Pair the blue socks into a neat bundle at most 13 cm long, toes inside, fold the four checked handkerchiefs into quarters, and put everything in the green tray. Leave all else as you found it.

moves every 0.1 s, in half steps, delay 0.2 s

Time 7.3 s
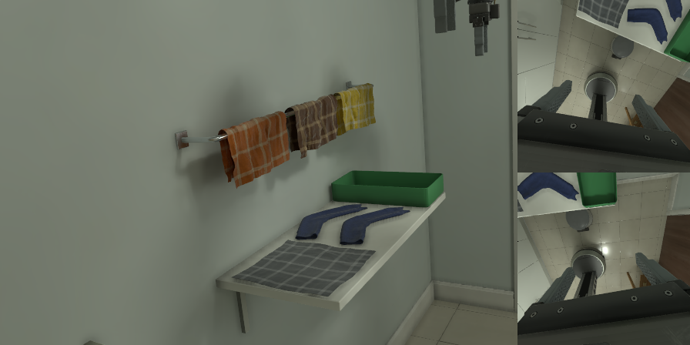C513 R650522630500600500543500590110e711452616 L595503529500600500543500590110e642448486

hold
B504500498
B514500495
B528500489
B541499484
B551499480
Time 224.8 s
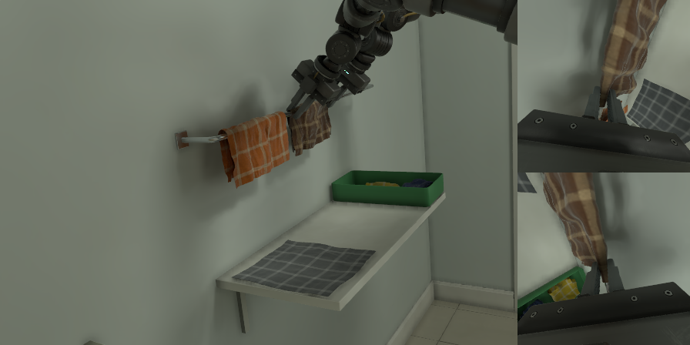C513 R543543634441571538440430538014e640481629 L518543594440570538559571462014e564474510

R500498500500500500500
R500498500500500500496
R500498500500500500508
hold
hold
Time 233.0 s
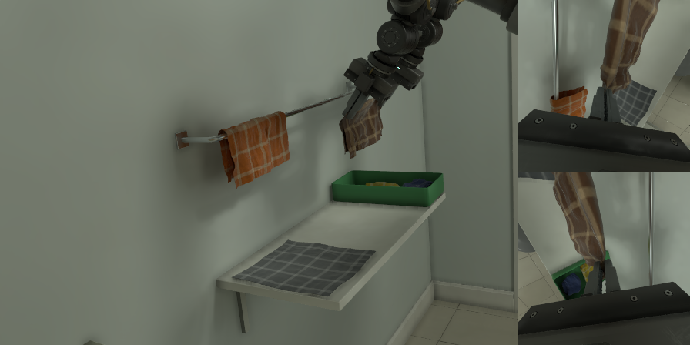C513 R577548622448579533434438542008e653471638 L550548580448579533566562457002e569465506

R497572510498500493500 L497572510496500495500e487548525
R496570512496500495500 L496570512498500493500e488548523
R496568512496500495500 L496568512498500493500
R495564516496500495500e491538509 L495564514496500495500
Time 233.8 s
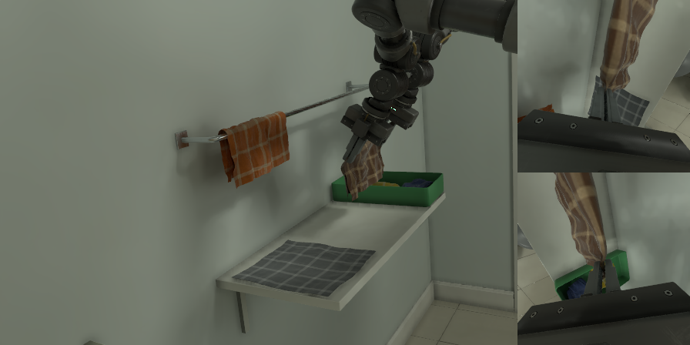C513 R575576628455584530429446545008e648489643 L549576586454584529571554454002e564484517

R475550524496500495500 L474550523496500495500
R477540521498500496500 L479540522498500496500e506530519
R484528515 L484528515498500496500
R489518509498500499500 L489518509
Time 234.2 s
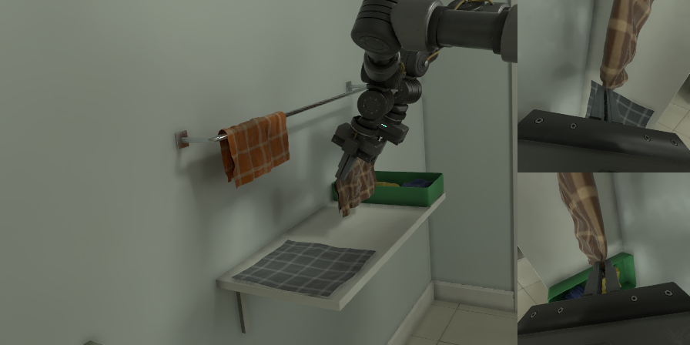C513 R569589633459587527427451547008e645500643 L543589592458587526573549453002e564496522

R495510504 L495510504
hold
R500500500
hold
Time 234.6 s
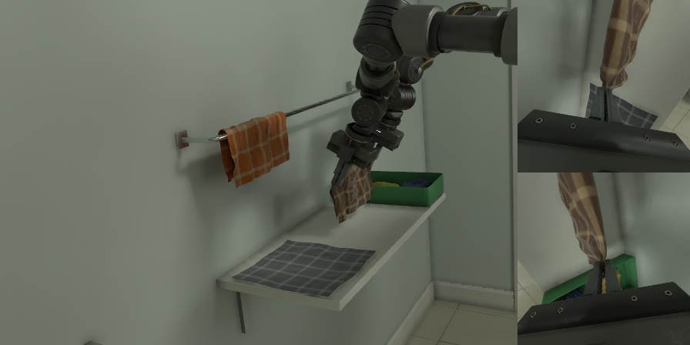C513 R568591634460588526426452547008e644502642 L541591593459587526573548452002e565498523

hold
hold
hold
hold
R494500505 L492502504
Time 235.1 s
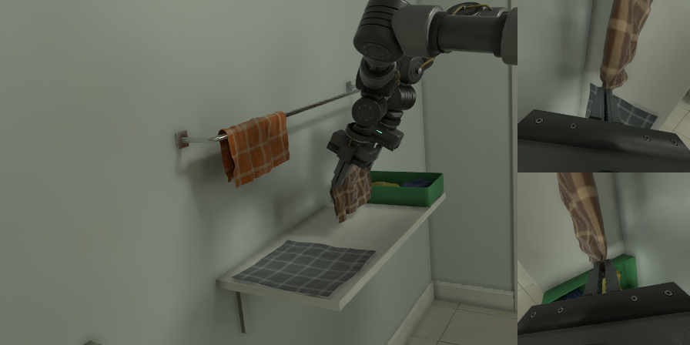C513 R568591635459588526426452547008e644502642 L541591593459587526573549452002e565498523

R486504509502500501500 L484506508502500501500
R478512514502500504500 L478512514502500504500e499522504
R475520514502500504500 L477518515502500504500e494538501
R482526511502500504500 L482526511502500504500
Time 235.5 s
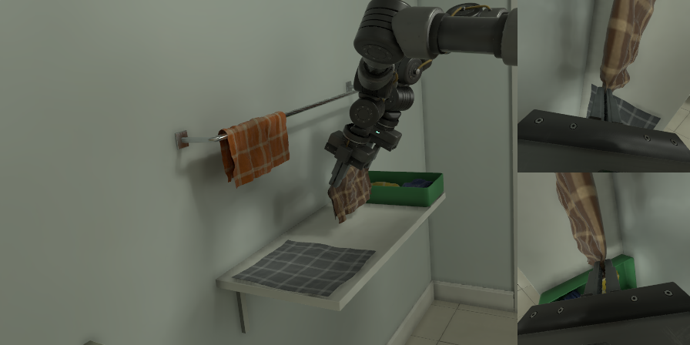C513 R565592636458587527427450547008e643504642 L539592595458587527573550453002e564500524

R491530506504500505500 L489530505504500505500
R502532501504500505500 L500532500504500505500
R508530496504500505500e502516501 L509532494504500505500
R520526490505500506500 L521526488505500506500
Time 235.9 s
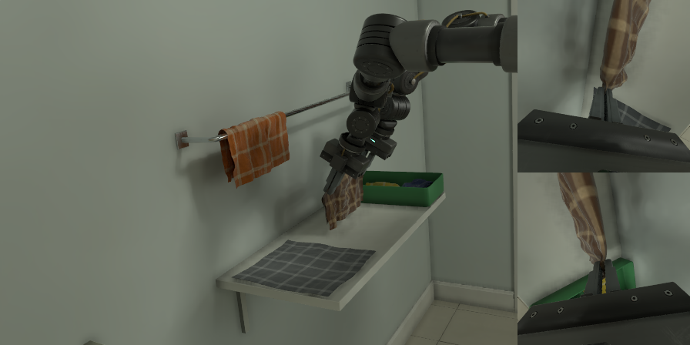C513 R563598638456585529428447546008e642509641 L536598596455585528571553454002e564507524

R529520481506500509500 L529518481506500509500
R534518478506500509500 L533516479506500509500
R533518479506500509500 L533518479506500509500
R531520481506500509500 L530522480506500509500e500512500
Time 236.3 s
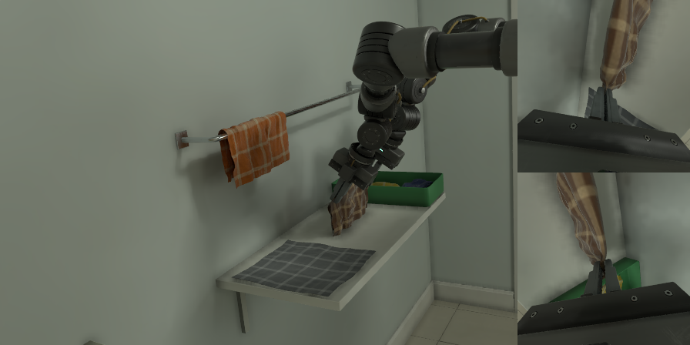C513 R568603635451581532432442544008e644511643 L541603593451581531568558456002e563510523

R527522483506500509500 L526524482506500509500e504512505
R525524483504500508500 L525524483504500508500e502518507
R525524483504500508500 L526524484504500508500e500532500
R527526483507500508500 L527524483504500508500e498544493
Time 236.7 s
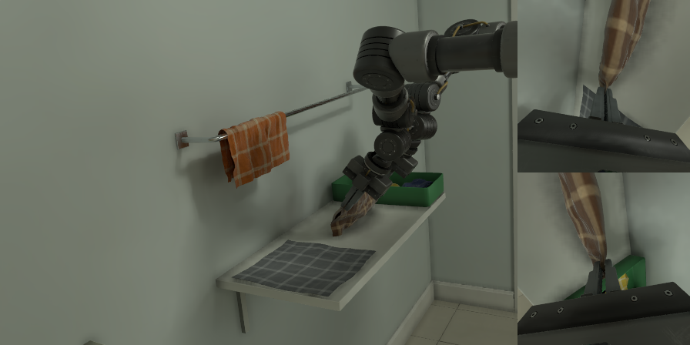C513 R573607631446577535435436542008e645515644 L547608589446577535564564458002e563513523

R527524483507500508500 L527524483507500508500
R526524482504500508500 L526524482507500508500
R526524484504500508500e509536504 L526526482504500508500
R527524483504500508500e514544508 L527524483504500508500
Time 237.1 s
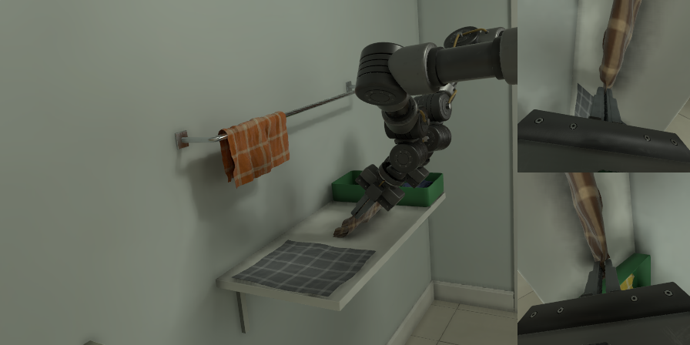C513 R579613627442572538439431539008e645520644 L552613586442572538561569461002e562521522

R529524484505500506500e512544504 L529524484504500508500
R527524483505500506500 L526524484504500508500
R526524482505500506500 L526524482504500505500
R522520484502500507500 L523520482504500505500
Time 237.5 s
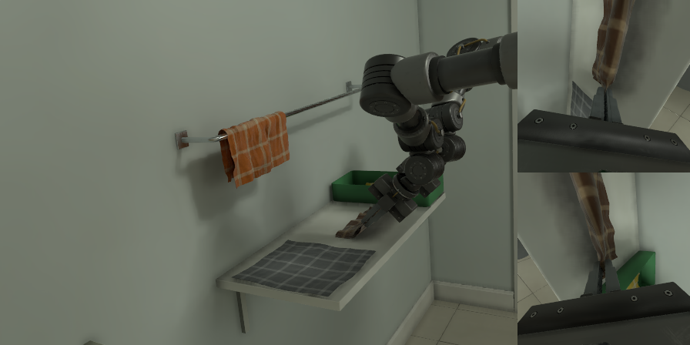C513 R585618624439568540443427537008e647529645 L558618582438568540557574463002e565527524

R519518487504500505500 L519518487504500505500
R516512492 L516514492502500504500
R512510494502500501500 L510508493
R505504496
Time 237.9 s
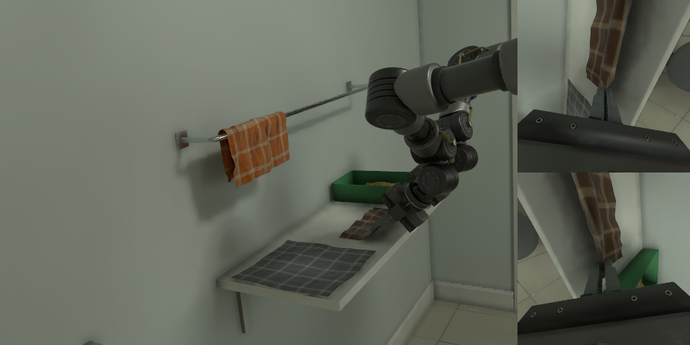C513 R589621621436565542445424535008e648534644 L562621580436565542554576465002e567533525

L501502498
hold
hold
hold
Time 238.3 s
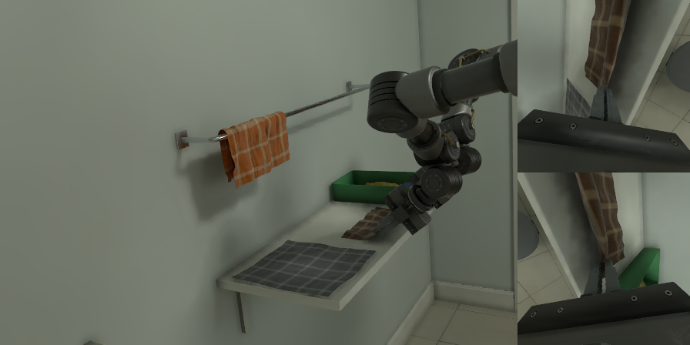C513 R589622621436565542445424535008e648535644 L563622579436565541554576465002e567534525

R500500500500500500506 L501500498502500501511
hold
hold
hold
R503498500
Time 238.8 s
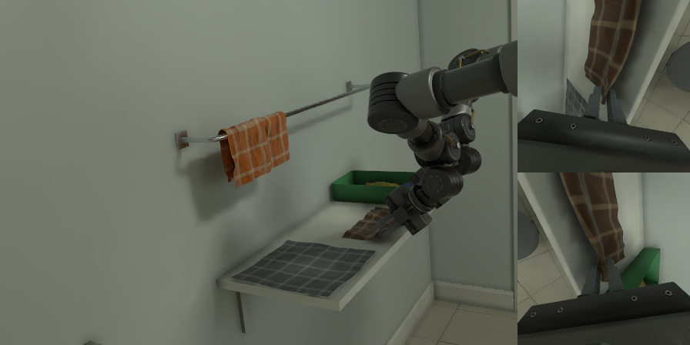C513 R589622621436565542445424535014e648535644 L563622579436564542554577465013e567534525

R505498496 L504500498
R509500494 L509498494
R513498492 L514496491e510504507
R518494489 L517492490
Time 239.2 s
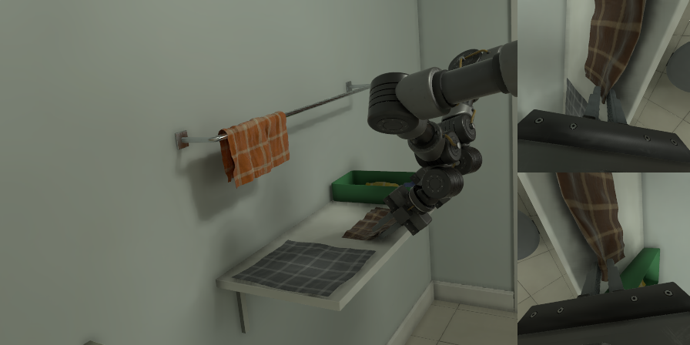C513 R590622620436565542445424535014e648535644 L564622578436564542554577465013e567535525

R519490487 L519490487
R518484489 L518484489e509498511
R515476489 L517478490e515482523
R509476494497500500503 L509476491498500499500e511466523
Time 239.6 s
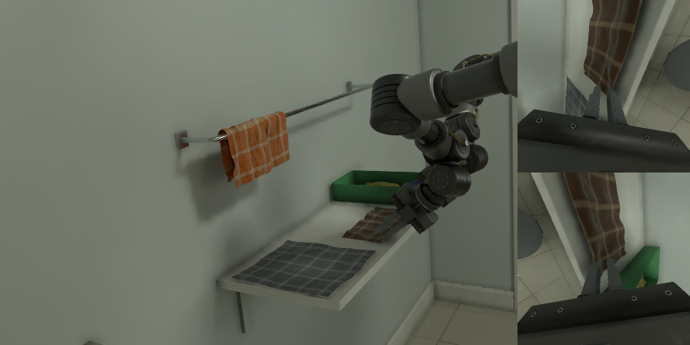C513 R594620618436565542445424535014e652541645 L567620576436564542554577465013e569535527

R503482500494504498500 L500484493498500496500e497466508
R495486504489508495507 L494490491499502492504e479468485
R490484503484510491500 L489492487500506490500e465468467
R488478503479512487506e490458507 L487488483499508487507
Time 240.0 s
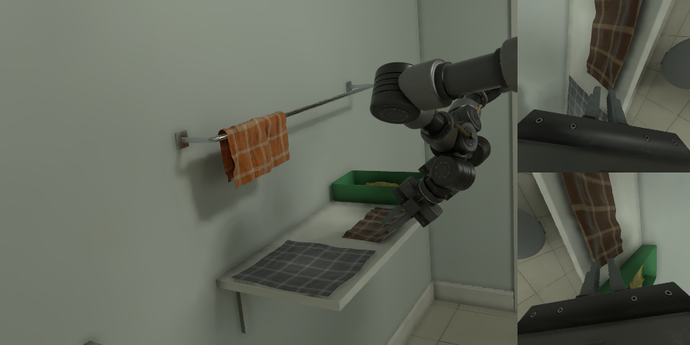C513 R595616617438568540445426539021e654545646 L568616574438566542556575464013e569529529

R490478503476516485500e482448504 L489486482500508483500
R489476502475516484505e481436506 L487482483500508483503e445466426
R487478501475516484500e485436507 L487482483500508483500e445482416
R487478501473516486506e489438505 L487484483500508483500e452488413
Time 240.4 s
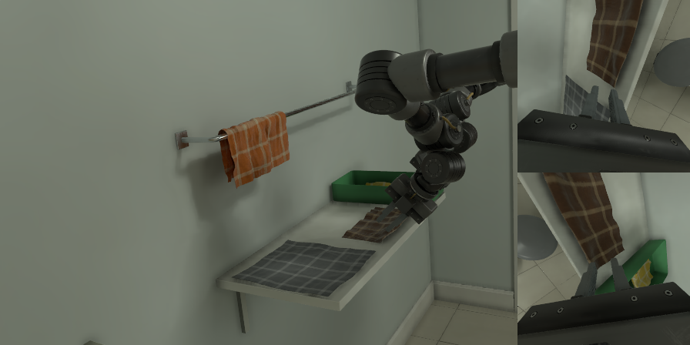C513 R593611618449579534443439556032e651535647 L565614571447572545561569461023e559521517

R487482498473516486500e492444504 L487484483499508482500e462484420
R488484496473516486505e496456502 L489484485499508482506e467480429
R488488496473516486500e499474502 L491484486501508481500e473478431
R490492497475518487504 L492486487500508483500e480484439
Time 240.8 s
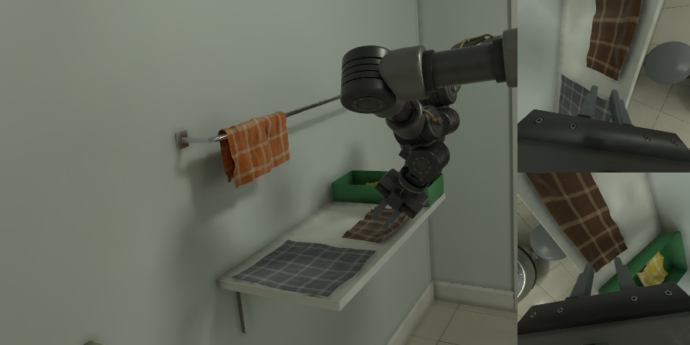C513 R590608618461589524445457572043e650524648 L563610568459578547567561457029e551518501

R490496497479520487500 L491486489501506486500e483486448
R488500496484526491500 L491484489499506487503
R486502495488530493500e475484480 L491486489499504487500
R485502497492532494504e472486477 L491486489499502487500
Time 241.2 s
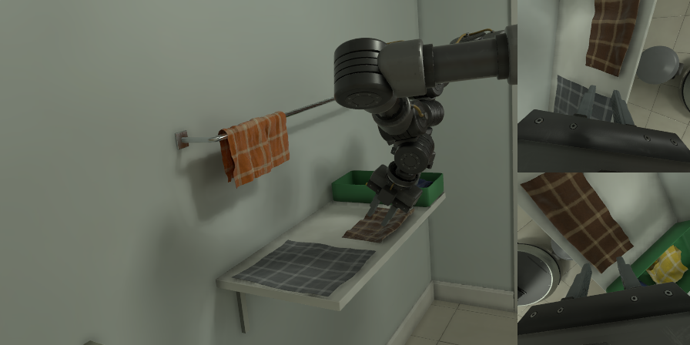C513 R588607617472595515454473585047e648522647 L561607565470582549571553454032e547515490

R485498497492532494500e472486474 L491486489500502490500
R485500494492532494500e476490478 L489484487500502490503
R485502494492532494500e473490473 L491486489500502490500
R484502491492532494503e476492475 L491486491500502490500
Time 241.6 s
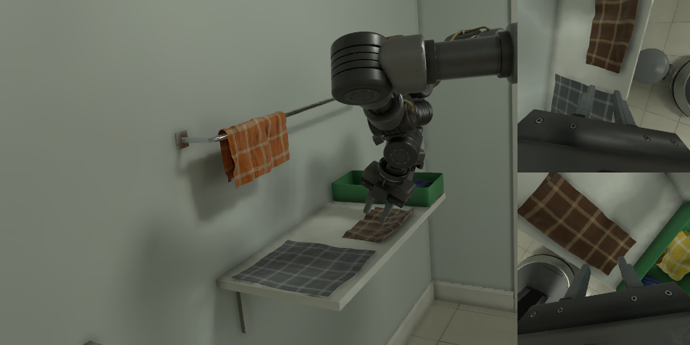C513 R584607616479597514474481595051e643519642 L559604563477584549574547453035e545512483

R483502490491532496500e478496476 L491486491500502490500
R481502489491532496500e477496474 L493486490498502489503
R481502489492532494500e475492470 L491484491500504490500
R483504485492532494505e472492467 L494490491500504490500
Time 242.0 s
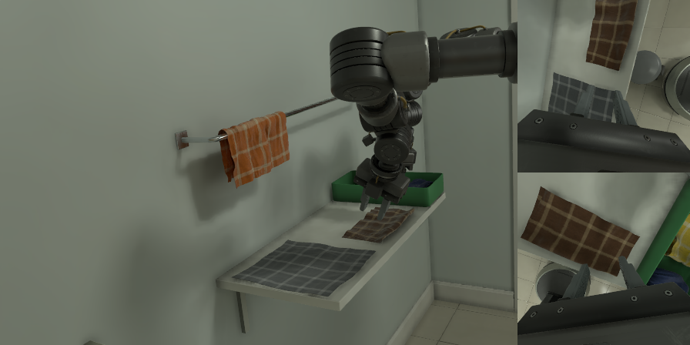C513 R581607615485598512493487599054e639518638 L557602561483586549577543452038e545511479

R482504484492532494500 L493490490498502489500
R479500485492532494500 L491486491498502489503
R482508484492532494500 L495488494500502490500
R481508481491532496504e476506468 L496488495500502490500
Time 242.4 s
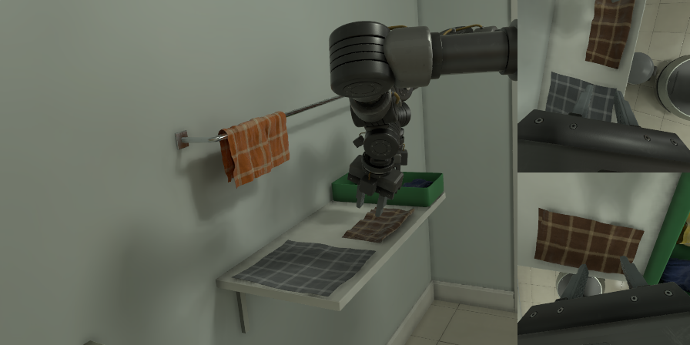C513 R577608612492599509516492598059e634517632 L556599559491587549579536450041e544509474

R480506480491532496500e478504466 L495488494500502490500
R480504480492530494500e478502462 L495488494500502490500
R483506483494526495500 L496490495500502490500
R487506488495522496500 L497494498499502492503
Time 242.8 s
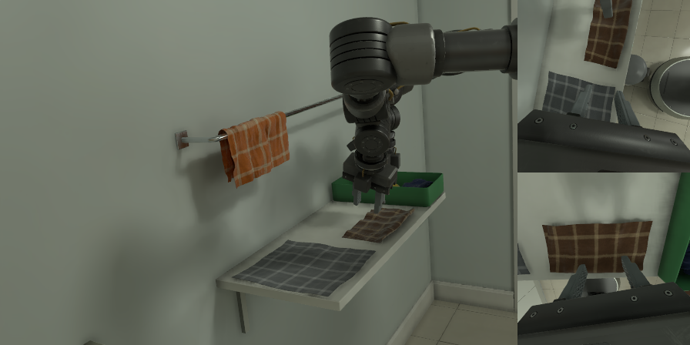C513 R573610607498600503540498591063e628519623 L555597558499587549580530448041e544507470

R491504491497516498500 L498496499
R495502494498508499500 L500496500500500497500
hold
hold
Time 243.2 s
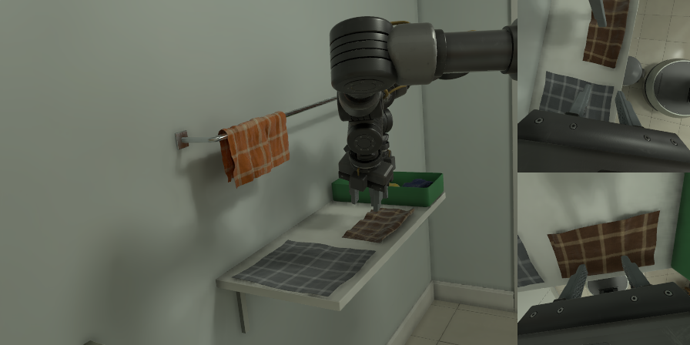C513 R571610606500600501551499586063e626520619 L554596557503588548581526447044e544507469

hold
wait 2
R500506500500502500500
R500512500
R500520500500502500500
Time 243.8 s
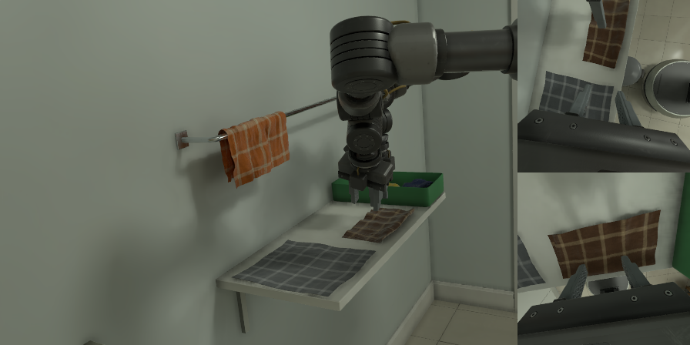C513 R571611605500600501551499586063e626521618 L554595557503588548581526448044e544507469

R500524503500504500500
R500530503
R500532503499504502500
R500532500499504502500
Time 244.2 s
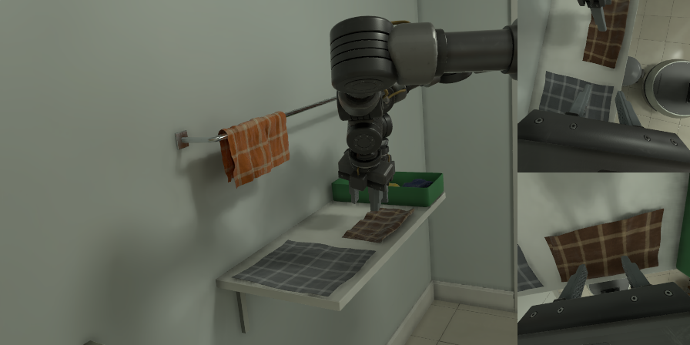C513 R571615606501600501553499585063e625524617 L554595557503588548581526448044e544507469

R500532503500506500500
R502530501
R500526503500504500500
R500518500
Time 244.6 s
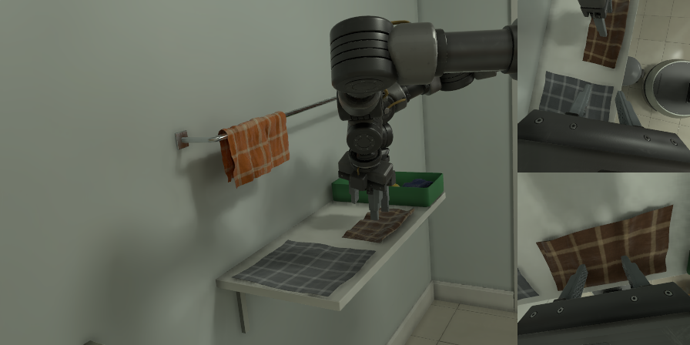C513 R571622606500600500556500583063e625529616 L554595557503588548581526448044e544507469

R500512500
hold
hold
hold
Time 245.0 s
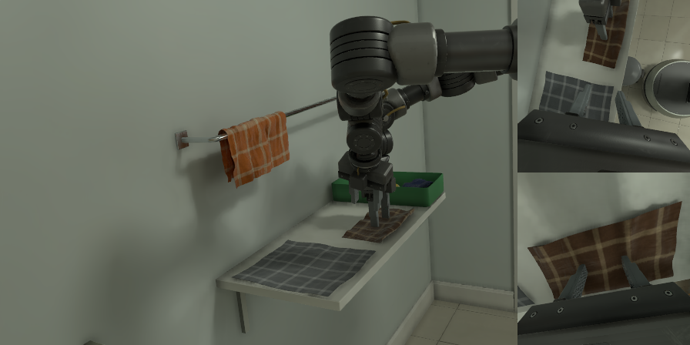C513 R570625606500600500557500582063e625531615 L554595557503588548581526448044e544507469

R500500500
R500504500
R500506500
R500506500
R500506500
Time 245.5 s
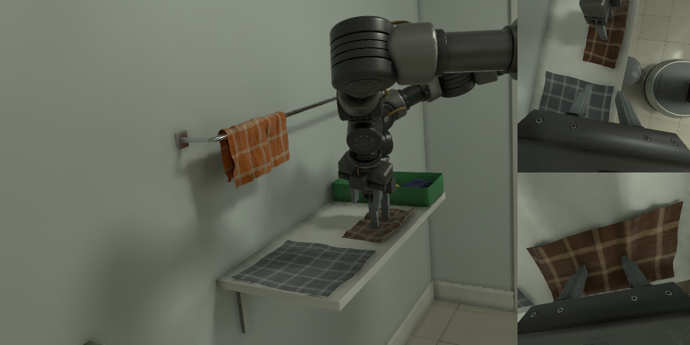C513 R570626606500600500557500582063e625532615 L554595557503588548581526448044e544507469

R500506500
R502506501
hold
R500506500500500500490
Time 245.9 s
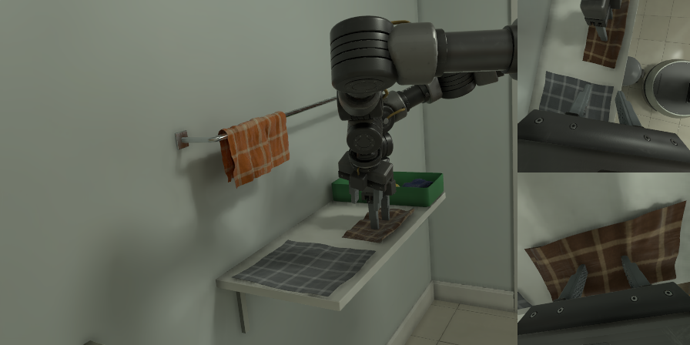C513 R570626606500600500557500582062e625532614 L554595557503588548581526448044e544507469

hold
hold
hold
hold
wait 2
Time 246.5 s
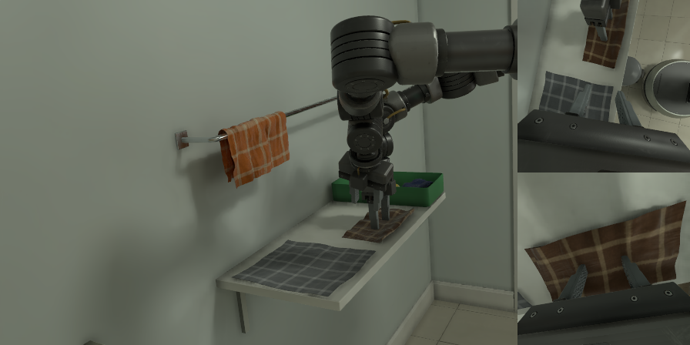C513 R570626606500600500557500582063e625532614 L554595557503588548581526448044e544507469

hold
R502506501500502500490
hold
hold
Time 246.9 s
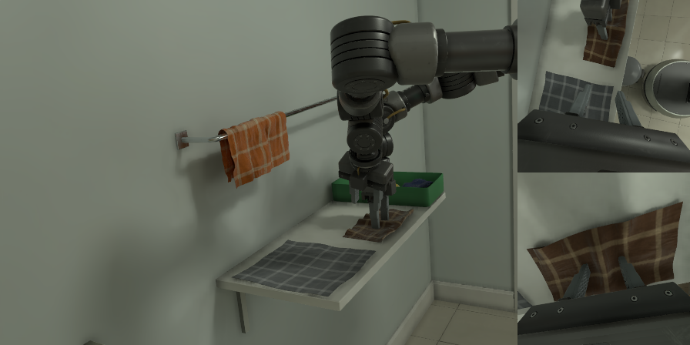C513 R570626606500600500557500582043e625532614 L554595557503588548581526448044e544507469

hold
R503506500501500498490
hold
R502506501500500500497
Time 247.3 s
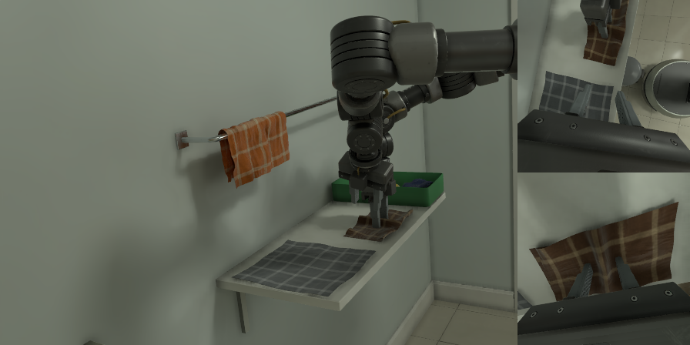C513 R570626606500600500557500582033e625532614 L554595557503588548581526448044e544507469

hold
R502506501
hold
R502506501501500498490
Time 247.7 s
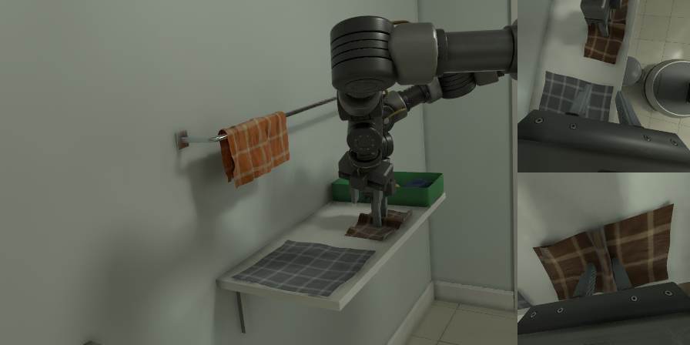C513 R570626606500600500557500582030e625532615 L554595557503588548581526448044e544507469

hold
hold
hold
R502506501500500500490
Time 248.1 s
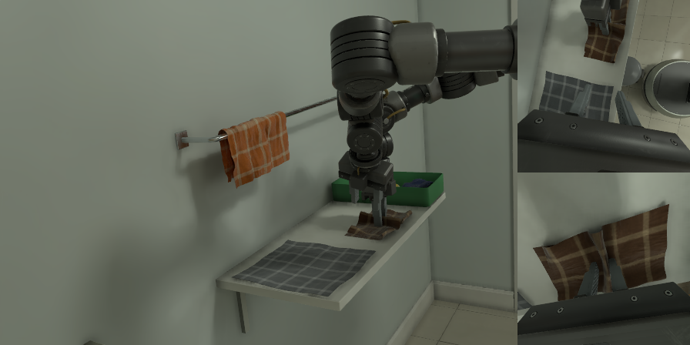C513 R570626606500600501557499582021e625532614 L554595557503588548581526448044e544507469

hold
hold
hold
R500506500500500500494
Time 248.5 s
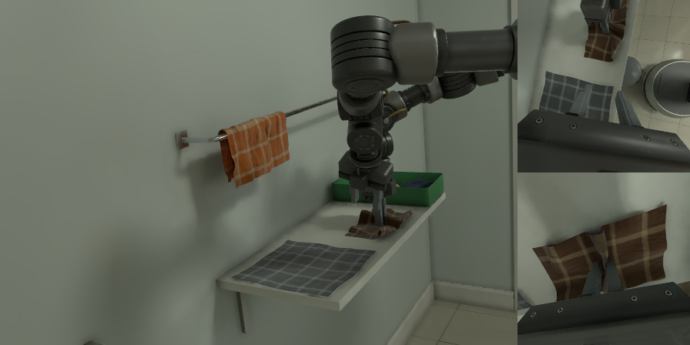C513 R571626606500600500557500582011e625532614 L554595557503588548581526448044e544507469

R500506500500500500494
hold
hold
hold
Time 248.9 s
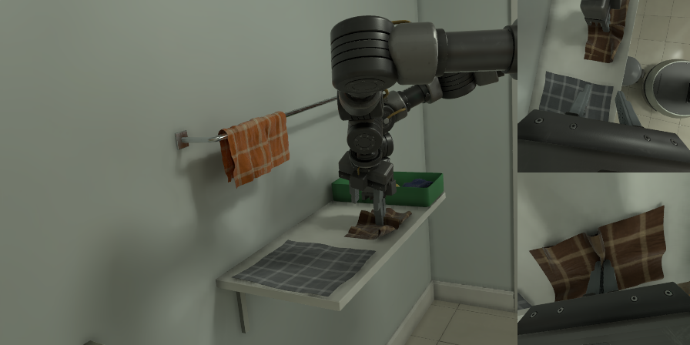C513 R570626606500600501557500582003e625532614 L554595557503588548581526448044e544507469

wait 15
R500504500
hold
R500506500
hold
hold
hold
hold
hold
R500504500
hold
R500506500
hold
hold
hold
hold
hold
R500504500
hold
R500506500
hold
hold
hold
hold
hold
R500504500
hold
R500506500
hold
hold
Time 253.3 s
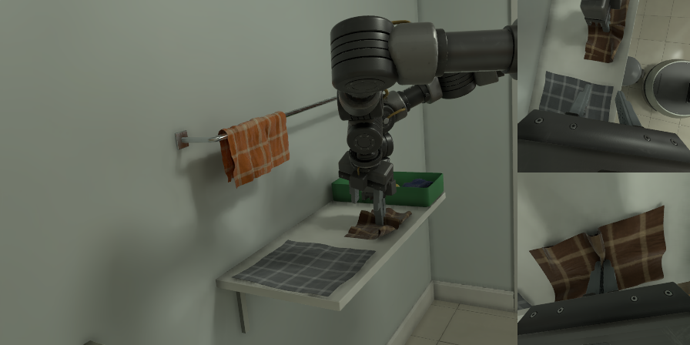C513 R570626606500600501557500582003e625532614 L554595557503588548581526448044e544507469

hold
hold
hold
R500504500
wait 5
R500502500
R500500500
R500496500
R500494500
R500490500
R502488501
